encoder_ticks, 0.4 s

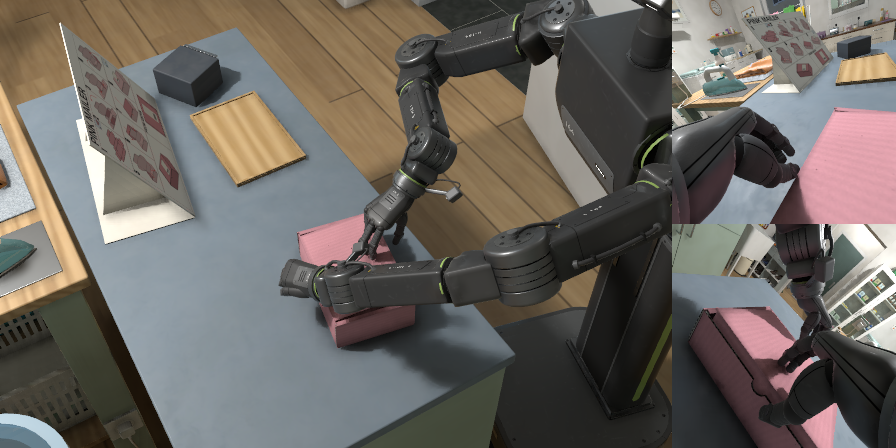R joints 57 36 -75 120 25 -72 59, 492 -27 949, 16 7 -99, 90 39 17, 50, tips 13 9 105, 20 71 106, 5 71 105, -8 34 54, -18 33 48. L joints 90 15 -125 57 -7 21 137, 649 -11 929, -13 -46 -88, -81 56 -17, 9, tips 13 -28 105, 18 -50 105, 3 -49 106, -10 -50 102, -23 -52 92. Torso joints 757. Base. Camera 774 888 2089, -14 -65 -75, -96 26 -5
2695,2457,1195,3416,2331,1232,2723,50,13,9,105,20,71,106,5,71,105,-8,34,54,-18,33,48,3068,2217,624,2699,1974,2291,3609,9,13,-28,105,18,-50,105,3,-49,106,-10,-50,102,-23,-52,92,757,0,0,2048

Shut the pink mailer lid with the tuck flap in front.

2690,2457,1191,3413,2330,1234,2721,51,13,8,105,20,71,105,6,71,105,-8,34,55,-17,33,49,3068,2217,625,2698,1974,2291,3609,9,12,-28,105,17,-50,105,4,-50,105,-10,-50,102,-23,-52,92,757,0,0,2048
